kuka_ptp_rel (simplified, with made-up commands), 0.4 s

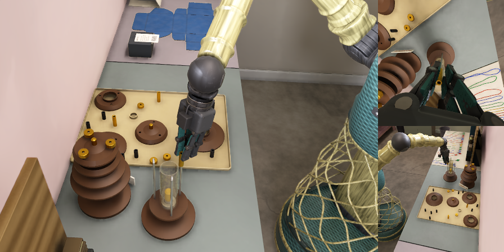R joints 136 21 35 92 -50 -52 -151, 847 -130 1061, 21 5 -98, -21 98 0, 14. Torso joints 602. Base. Camera 1189 420 1765, -39 -62 -69, -87 49 5

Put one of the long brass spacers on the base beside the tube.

PTP_REL {A1 -4.95, A2 -1.74, A3 -3.30, A4 1.93, A5 -3.47, A6 8.08, A7 3.09}
GRIP(8.8)
